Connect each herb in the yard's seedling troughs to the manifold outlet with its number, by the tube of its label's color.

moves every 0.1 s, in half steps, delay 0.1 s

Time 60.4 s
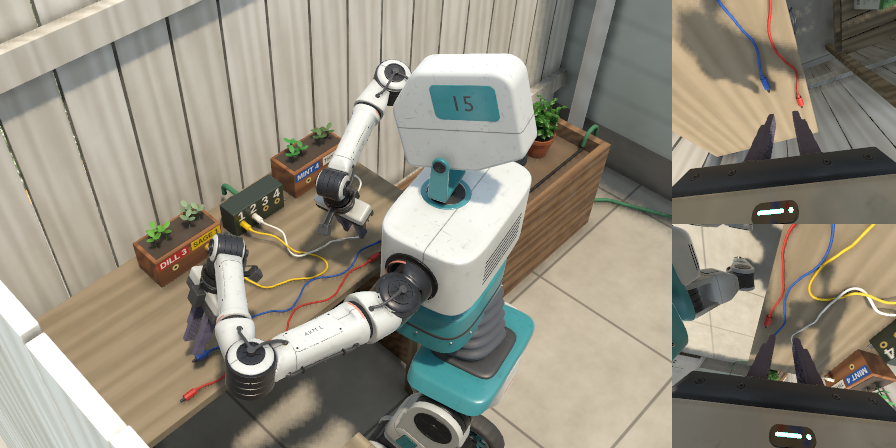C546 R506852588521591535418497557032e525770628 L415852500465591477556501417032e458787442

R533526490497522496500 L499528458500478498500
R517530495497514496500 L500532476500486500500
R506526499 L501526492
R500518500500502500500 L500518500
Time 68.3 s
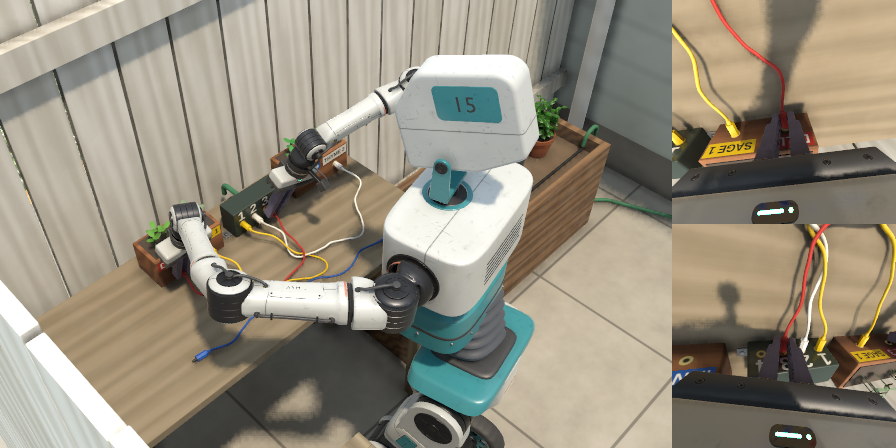C546 R448869621457590504432471433014e542792652 L396869570478595522429500430014e442792488

R469498534507504507500 L467496532510500508500
R466498536506504509500 L467496532
R466496536 L467496532
R468496536 L465496532
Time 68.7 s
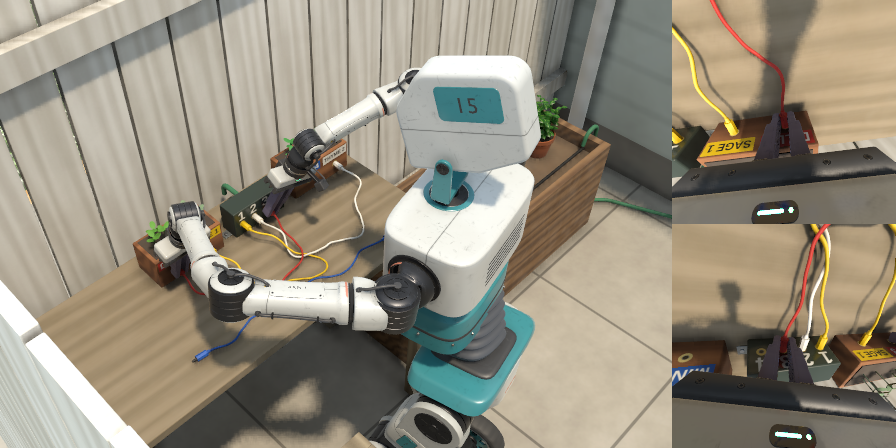C546 R447869622458590505432471433014e541792651 L395869571478595523429500430014e443793490

hold
R469498534 L467496532
R479498522503502506500 L477498520505500505500
R490500510501502504500 L488500510503500504500
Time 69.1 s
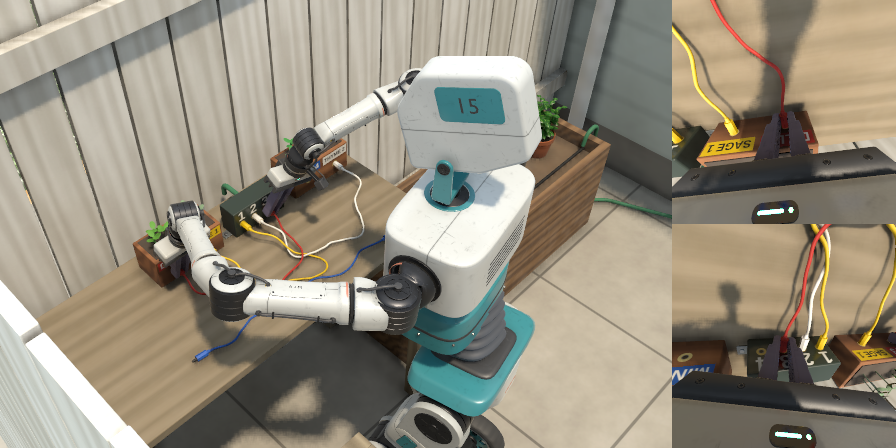C546 R447869622458591504432471433014e541792651 L395869571478595523429500430014e443793491

R497500505500500502500 L496500503502500502500
R502502500 L500500498
R502502500 L502500500
L502500500500500500500
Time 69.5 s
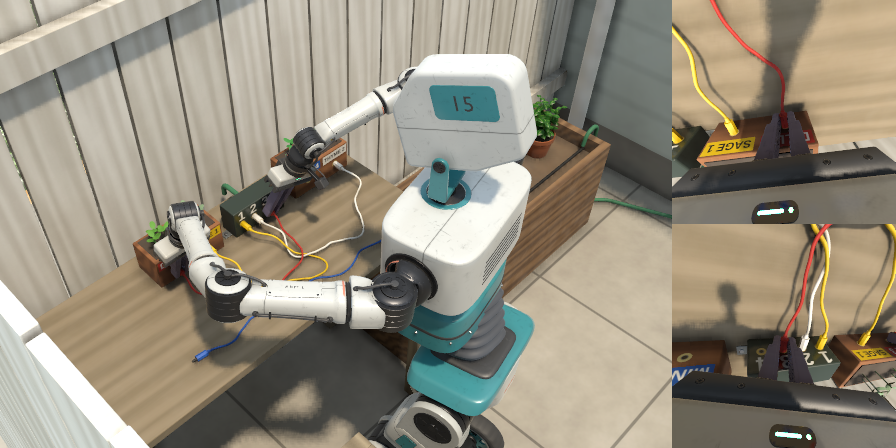C546 R447869622457590503432471433014e542792652 L395869571478595523429500430014e442792489

hold
hold
R504502499500500498512 L502500498500500500512
L502500498
R504502497
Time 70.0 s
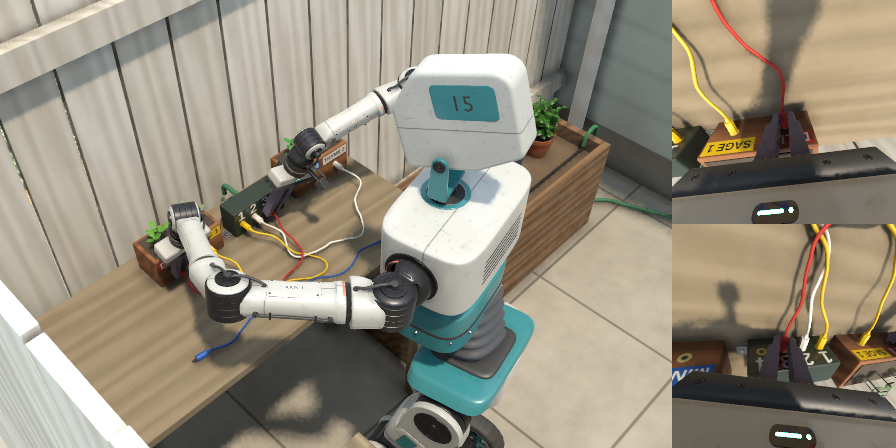C546 R447869622457590503432471433014e542792652 L395869571477595523429500430014e442792488

hold
hold
hold
R502490500 L502494500
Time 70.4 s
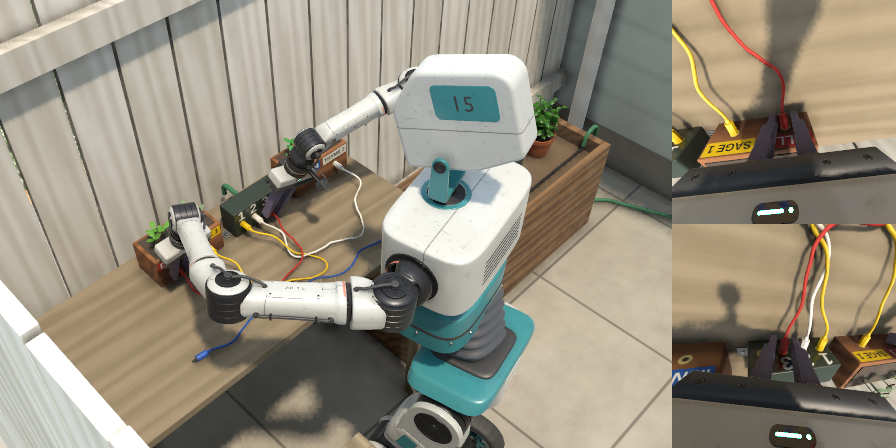C546 R448870622458591503432471433026e542792652 L395869570477595523429500430026e442792488

R506476499 L504482497
R516462499500508502500 L505468493500496500500
R526454498502518500500e513464504 L508460488500488502500
R534452494502526500500e508458499 L511460484501478504500
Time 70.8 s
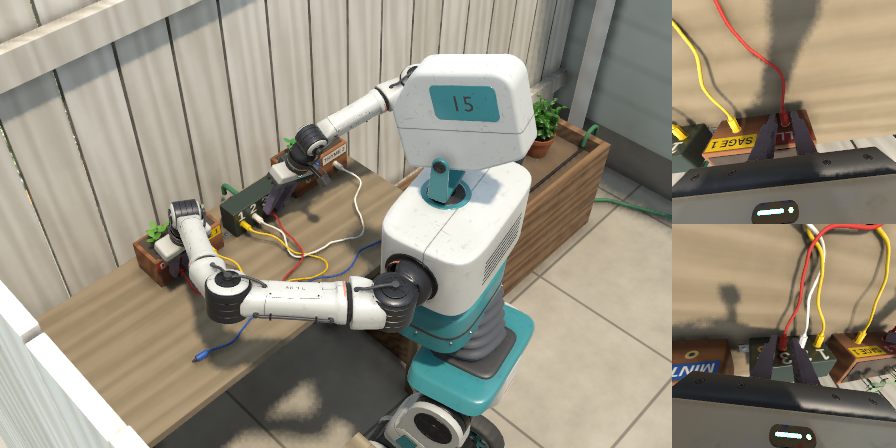C546 R449865622457590504431471434026e543789653 L395866570477595523430500429026e442791487

R541458491502532500500 L512462478503472504500
R547468490504536497500 L513464469503470504500
R551476487506538497500 L516470465501470504500e507470472
R553484487506538497500 L518478460501468504500
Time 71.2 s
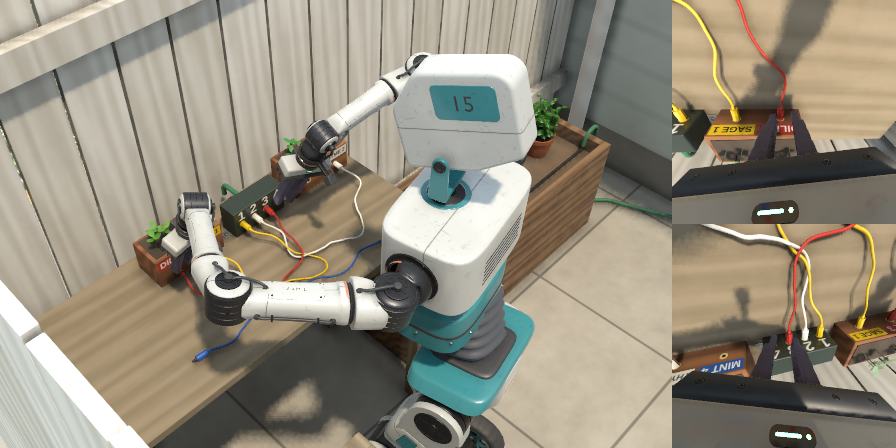C546 R458856620460590516417472451026e545781652 L398857565470593519444499417026e443785481

R556490486503538495500 L519484458501468506500
R556494486503536493506 L519490456501468504506
R556498484505536493500 L518494454501468504500
R555498487505536493500 L517498455501468504500
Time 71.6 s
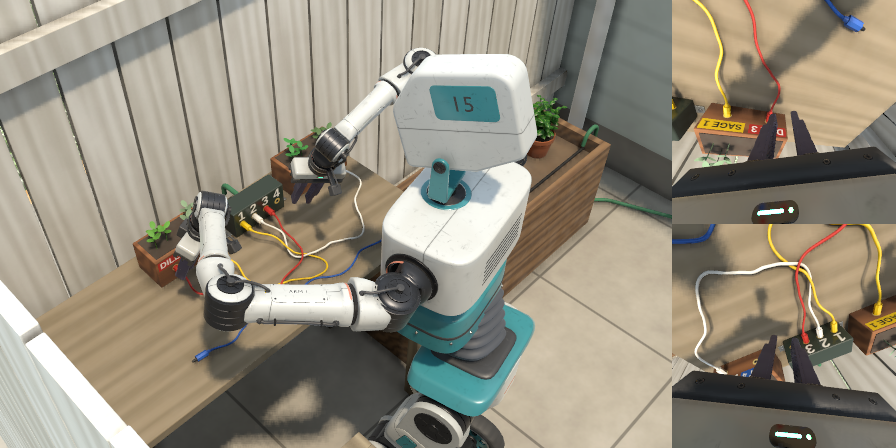C546 R470853617469591529406476475026e543777650 L402853556462592512466498406026e445781475

R555498487505536491500 L517498455500468502500
R556498486505536491500 L518498454498468502500
R556500484503536491500 L518498452498468502500
R555498487502536489500 L518498452500468500500
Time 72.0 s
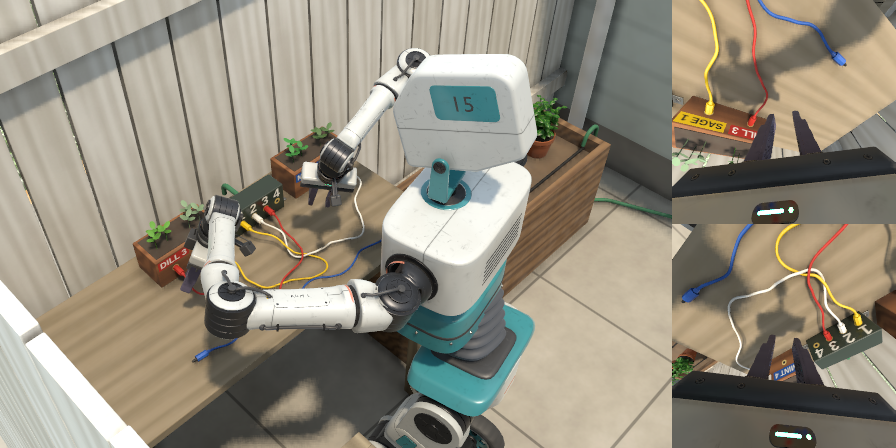C546 R482853614483591539402482501032e538774646 L406852546458591503490498401032e446780470

R555498487500536490500e487490484 L518498452500468500500
R554498485500536490500 L518500452500468500500
R555498487498536490500 L518498454500468500500
R555498487496536490500 L517498455500468500500
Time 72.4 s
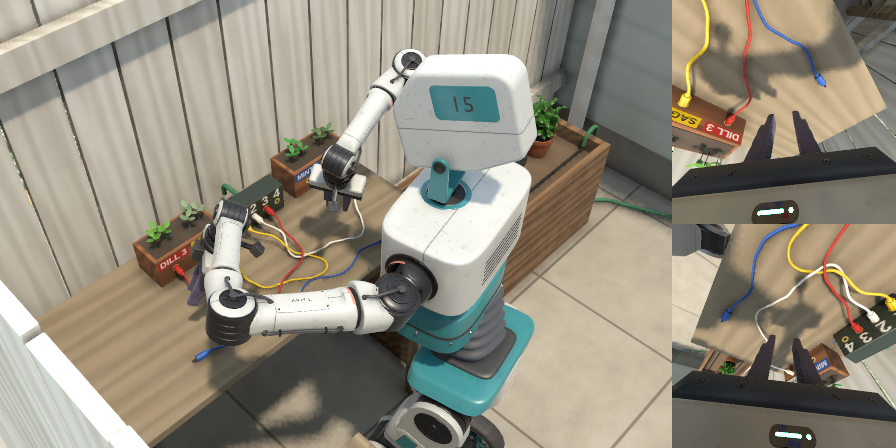C546 R494852611501591542404488527032e536773642 L410852535458590493514499401032e447780466

R556498486497536492500 L517498455500468498500
R556498486497536492500 L518500452500468498500
R556498486497538492500 L518502452500468498500
R556502486497538494500 L517508457500470500500
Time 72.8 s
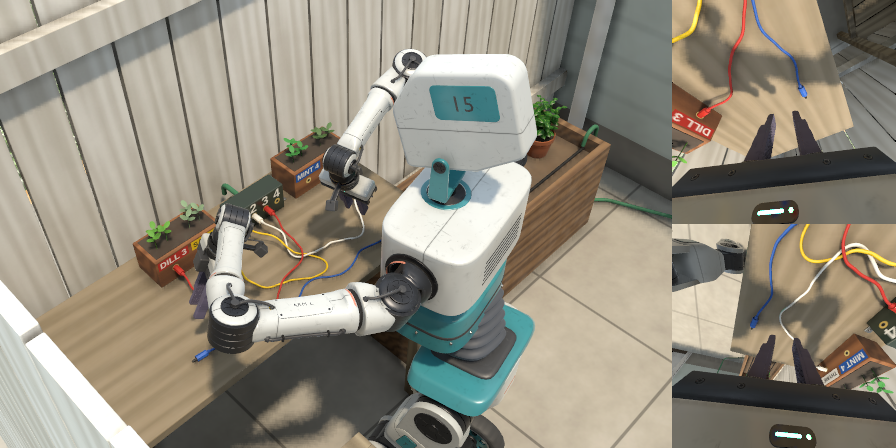C546 R506852608517591537415494552032e536773643 L414852525461591483537499407032e448780462

R556508484497536494500 L516514461502470500500e506502485
R551514487497532496500 L513520467502474498500
R539520491497528496500 L510522478502480498500
R527524493496522499500 L506522487500486498500
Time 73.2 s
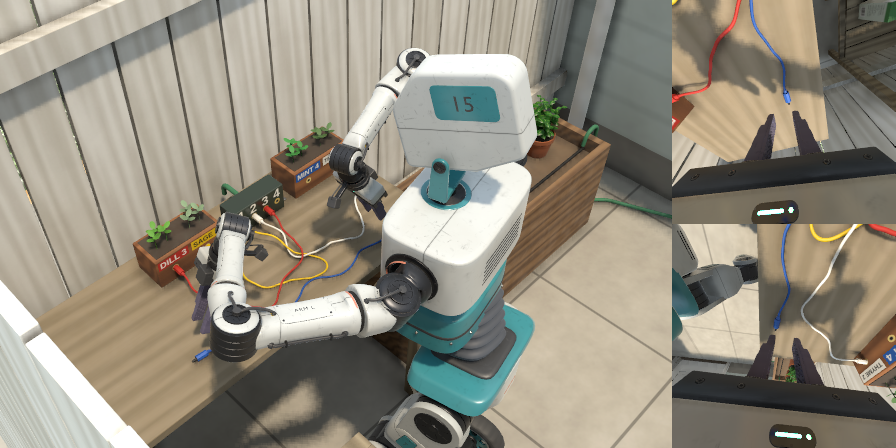C546 R518853605529591529432498573032e539774646 L417854517466591476557500418032e449781459

R513528496498516498500 L501522494500490500500
R506524497 L500518498
R502516500500502500500 L500512500
R500510500 L500506500
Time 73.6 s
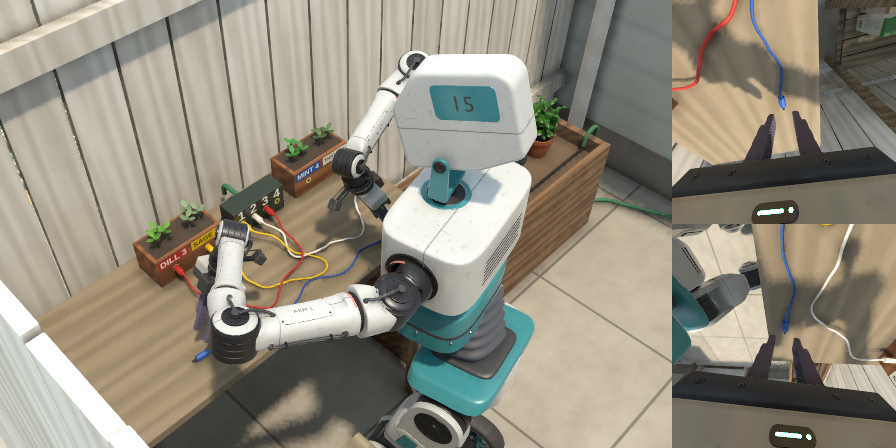C546 R522858604533591524441500581032e540778648 L418858515468591474563500422032e449783459

L500502502
hold
L500500500
hold
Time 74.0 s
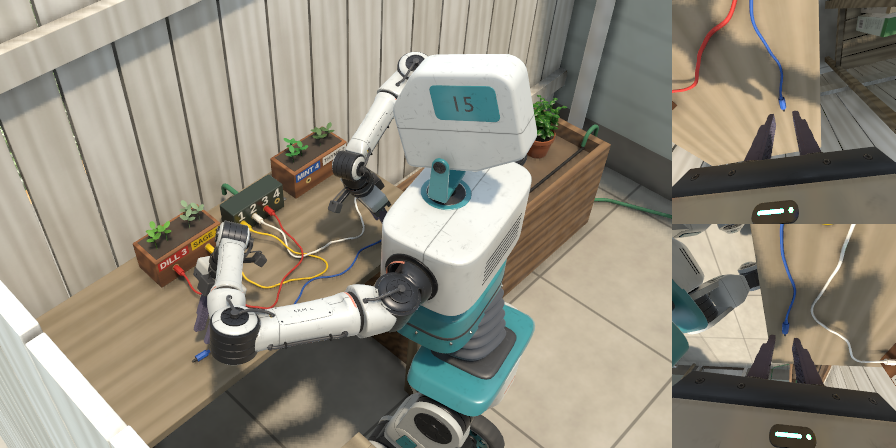C546 R522860604533591524442500581032e540779648 L418860515468591474563500422032e449783459

R500504502 L498506500502500498500
R503516504498498502500 L496516499504498497500
R505530505495496505500 L495530497503498495500
R507544507493494507500e517516517 L493544497505496493500
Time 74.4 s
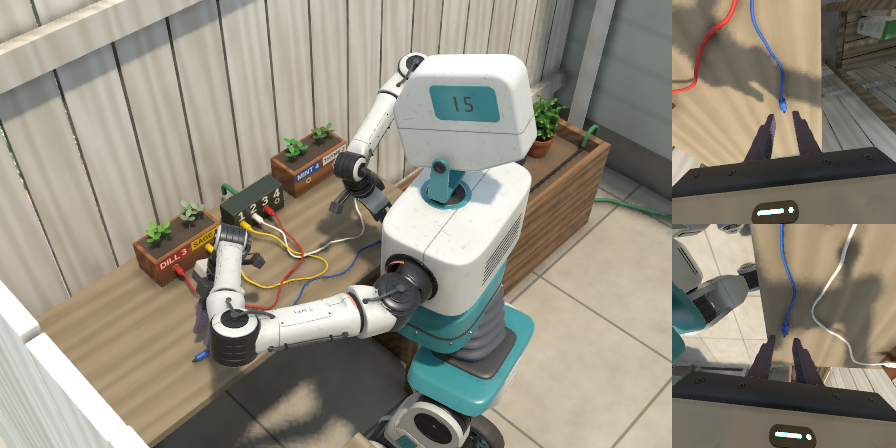C546 R522862604532592523441500580032e540779649 L417862515470592475564500423032e449784459

R507548507493494509500 L493550497507496493500
R507544507495494507500 L493546495507498495500
R507538505497496505500 L493538495
R505532505 L493532497502500498500
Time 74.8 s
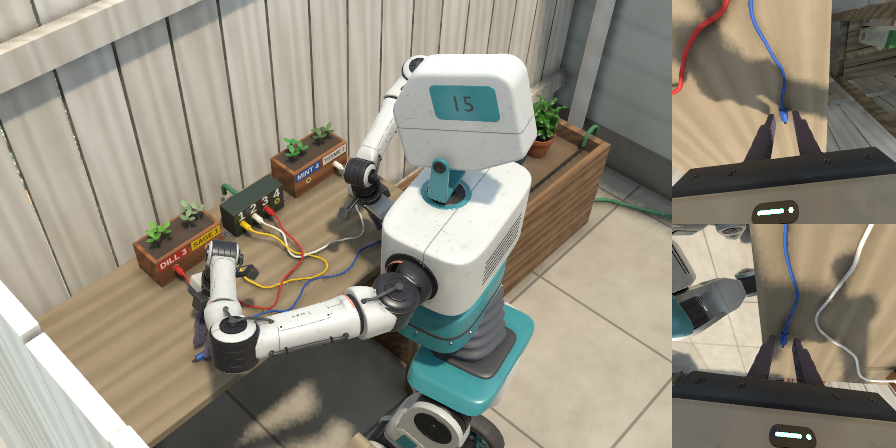C546 R524871606527594521437501578032e544783652 L416871514475594478565500424032e449788458

R503526504 L496526499
R503518504 L498518498
R502510502 L500510498
L500504498
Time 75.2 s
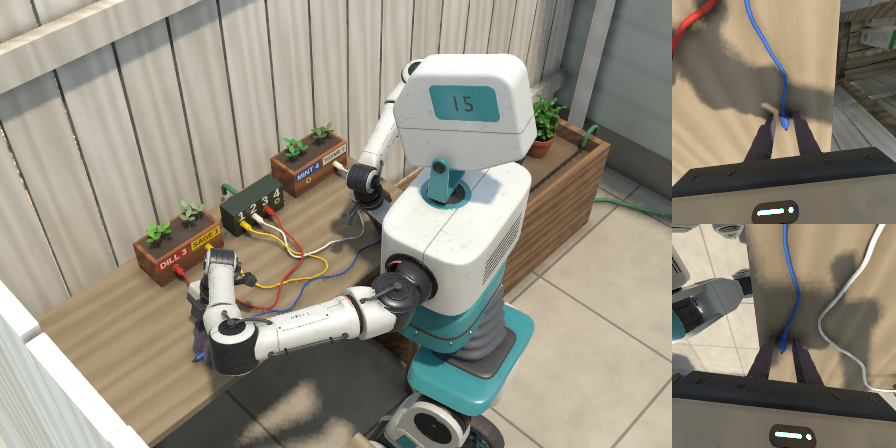C546 R525877607526595520437500578032e544787653 L415877513476595479565500424032e448790458

hold
R500500498500500500468 L500502500500500500468
hold
hold
hold
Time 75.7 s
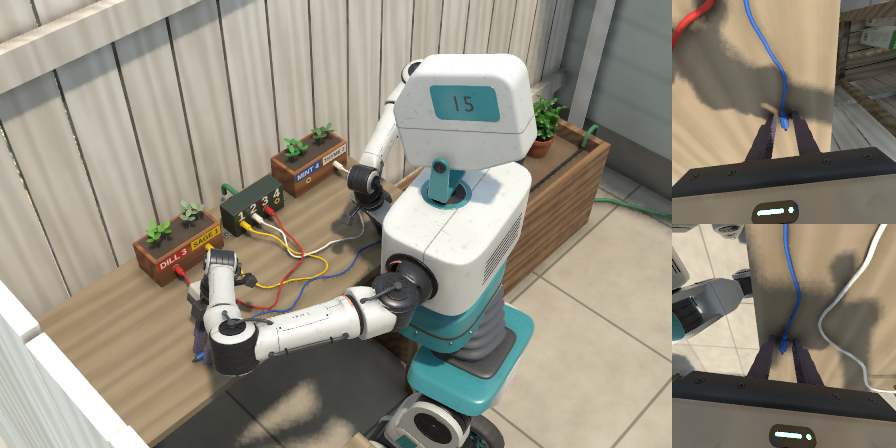C546 R525877607525595520437500578032e544787653 L415877513476595479565500424031e449790458

L498502500
hold
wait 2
R498486502502498500500 L501486504
R497472505502492500500 L502468510500504502500
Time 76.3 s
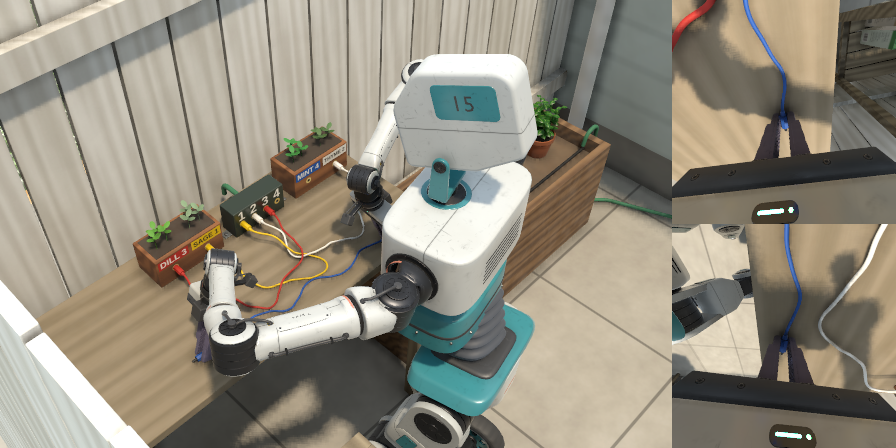C546 R525877606525595520437500578014e544787653 L415877513476595479565500424014e449790458

R495460505502482500500 L505444517500512502500e504476497
R495452505504474497500 L510426525503522504500e507470495
R493448505506468499500 L514414534503528506500e509466492
R491446506506466499500 L520414543505532505500
